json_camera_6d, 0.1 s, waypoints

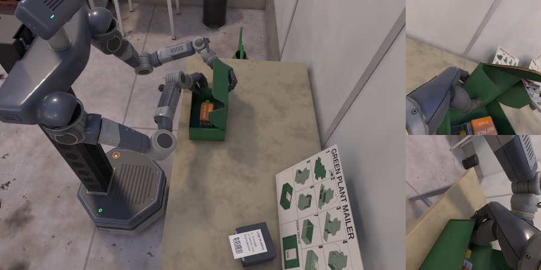R -13 -206 1410, 49 51 71, 6 -83 55, 4, tips 15 35 124, 23 53 125, 5 54 125, -12 54 122, -27 52 109. L 93 -210 1305, -5 97 -24, -100 -5 2, 29, tips 15 -27 123, 21 -71 125, 4 -72 125, -13 -69 122, -28 -71 109. Base. Camera 1119, 1 -55 -83
{"right": {"position": [-0.013, -0.206, 1.410], "rotation": [-0.869, 0.226, 0.439, 0.063, -0.831, 0.552], "gripper": 0.004, "thumb": [0.015, 0.035, 0.124], "index": [0.023, 0.053, 0.125], "middle": [0.005, 0.054, 0.125], "ring": [-0.012, 0.054, 0.122], "little": [-0.027, 0.052, 0.109]}, "left": {"position": [0.093, -0.210, 1.305], "rotation": [-0.010, -0.239, -0.971, -0.999, -0.049, 0.022], "gripper": 0.029, "thumb": [0.015, -0.027, 0.123], "index": [0.021, -0.071, 0.125], "middle": [0.004, -0.072, 0.125], "ring": [-0.013, -0.069, 0.122], "little": [-0.028, -0.071, 0.109]}, "base": [0.000, 0.000, 0.000]}

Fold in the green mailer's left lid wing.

{"right": {"position": [-0.013, -0.203, 1.415], "rotation": [-0.872, 0.220, 0.436, 0.067, -0.830, 0.553], "gripper": 0.000, "thumb": [0.022, 0.071, 0.106], "index": [0.019, 0.035, 0.116], "middle": [0.005, 0.048, 0.122], "ring": [-0.011, 0.046, 0.118], "little": [-0.025, 0.051, 0.109]}, "left": {"position": [0.096, -0.207, 1.305], "rotation": [-0.009, -0.239, -0.971, -0.999, -0.048, 0.021], "gripper": 0.024, "thumb": [0.015, -0.031, 0.123], "index": [0.021, -0.069, 0.125], "middle": [0.004, -0.070, 0.125], "ring": [-0.013, -0.068, 0.122], "little": [-0.028, -0.070, 0.109]}, "base": [0.000, 0.000, 0.000]}
